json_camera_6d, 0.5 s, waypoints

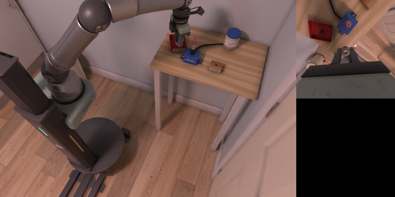R 142 -266 1046, 5 53 84, 34 79 -52, 27. Base. Camera 890, -5 -54 -84
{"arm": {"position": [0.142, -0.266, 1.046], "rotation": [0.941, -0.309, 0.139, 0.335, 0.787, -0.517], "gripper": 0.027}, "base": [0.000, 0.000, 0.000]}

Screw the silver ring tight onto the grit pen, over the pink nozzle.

{"arm": {"position": [0.213, -0.299, 1.015], "rotation": [0.926, -0.340, 0.162, 0.374, 0.776, -0.509], "gripper": 0.000}, "base": [0.000, 0.000, 0.000]}
